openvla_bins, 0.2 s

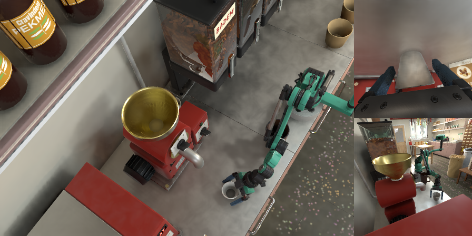R 195 272 1300, -58 52 63, 27 85 -45, 76. Camera 1332, -15 -43 -89

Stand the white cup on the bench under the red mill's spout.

128 128 128 128 128 128 121
